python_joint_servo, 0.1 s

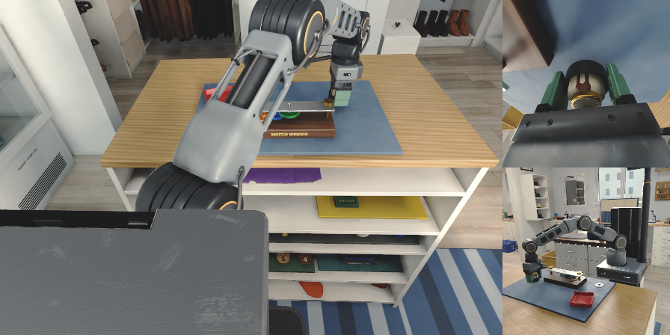R joints 30 53 59 0 68 59, 576 -299 46, 0 0 -100, 100 2 0, 57. Torso joints 457. Base. Camera -208 -115 503, 73 7 -68, 5 -100 -5
arm.servo_j([0.525, 0.924, 1.031, 0.001, 1.192, 1.023])
arm.gripper.move(0.057)
torso.move(0.457)
base.move(0.000, 0.000, 0.000)

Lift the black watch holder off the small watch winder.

arm.servo_j([0.526, 0.942, 1.043, 0.002, 1.161, 1.023])
arm.gripper.move(0.047)
